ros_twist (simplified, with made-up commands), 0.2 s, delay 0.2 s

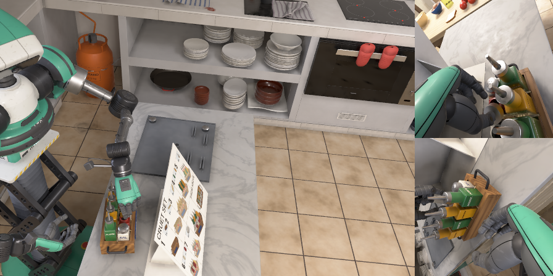R 322 -193 140, -2 100 -7, 68 -4 -73, 30, tips 15 24 125, 21 70 125, 4 69 125, -12 70 122, -28 72 109. L 462 -78 132, 0 1 -100, -65 76 1, 14, tips 14 -27 125, 15 -67 126, 6 -44 75, -10 -40 66, -21 -39 60. Base. Camera 917 -818 1232, -19 73 -66, 94 32 9

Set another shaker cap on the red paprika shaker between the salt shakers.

right_twist: {linear: {x: 0.000, y: 0.000, z: 0.000}, angular: {x: 0.00, y: 0.00, z: 0.00}}
right_gripper: {position: 0.030}
right_thumb: {thumb_x: 0.000, thumb_y: 0.000, thumb_z: 0.000}
right_index: {index_x: 0.000, index_y: 0.000, index_z: 0.000}
right_middle: {middle_x: 0.000, middle_y: 0.000, middle_z: 0.000}
right_ring: {ring_x: 0.000, ring_y: 0.000, ring_z: 0.000}
right_little: {little_x: 0.000, little_y: 0.000, little_z: 0.000}
left_twist: {linear: {x: 0.002, y: 0.002, z: -0.047}, angular: {x: -0.01, y: 0.01, z: -0.12}}
left_gripper: {position: 0.011}
left_thumb: {thumb_x: 0.000, thumb_y: 0.000, thumb_z: 0.000}
left_index: {index_x: 0.000, index_y: 0.000, index_z: 0.000}
left_middle: {middle_x: 0.000, middle_y: 0.000, middle_z: 0.000}
left_ring: {ring_x: 0.000, ring_y: 0.000, ring_z: 0.000}
left_little: {little_x: 0.000, little_y: 0.000, little_z: 0.000}
cmd_vel: {linear: {x: 0.000, y: 0.000}, angular: {z: 0.00}}
